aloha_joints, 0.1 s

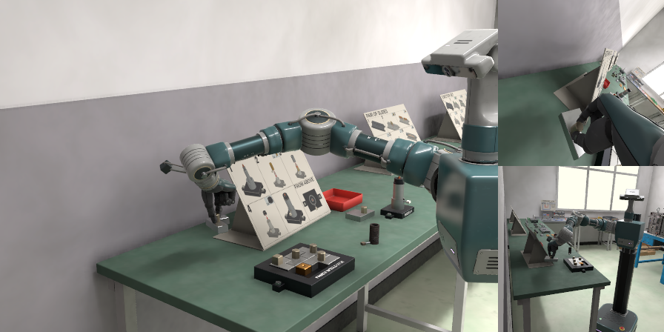R joints 106 29 -119 61 -101 110 -49, 628 -324 134, -4 -14 -99, -29 -94 15, 6, tips 15 32 124, 16 60 126, 6 45 63, -10 43 56, -22 41 51. Torso joints 645. Base. Camera 423 1071 610, 8 -97 -23, -100 -8 -1
[1.849, 0.502, -2.083, 1.066, -1.759, 1.921, -0.855, 0.06, 0.015, 0.032, 0.124, 0.016, 0.060, 0.126, 0.006, 0.045, 0.063, -0.010, 0.043, 0.056, -0.022, 0.041, 0.051, 0.645, 0.000, 0.000, 0.000]

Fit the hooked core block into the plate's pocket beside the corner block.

[1.851, 0.502, -2.083, 1.068, -1.760, 1.924, -0.854, 0.00, 0.018, 0.062, 0.112, 0.021, 0.031, 0.112, 0.006, 0.045, 0.063, -0.010, 0.044, 0.055, -0.021, 0.041, 0.051, 0.645, 0.000, 0.000, 0.000]
